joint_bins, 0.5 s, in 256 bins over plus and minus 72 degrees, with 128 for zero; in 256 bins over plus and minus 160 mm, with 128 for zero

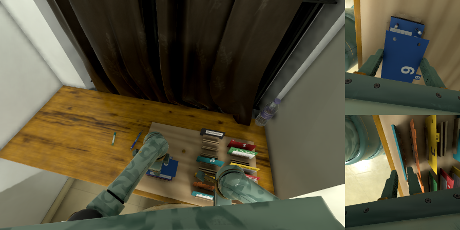R joints -11 33 -41 120 49 -106 10, 189 -185 875, 0 0 -100, 95 -31 0, 20. L joints 12 -4 -36 75 36 -104 -39, 341 31 837, 0 -1 -100, 95 -31 0, 75. Torso joints 511. Base. Camera 96 -6 1541, 60 -5 -80, -9 -100 0

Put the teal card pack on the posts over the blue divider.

128 128 127 125 126 132 126 46 128 130 129 129 129 128 127 167 128 128 128 128
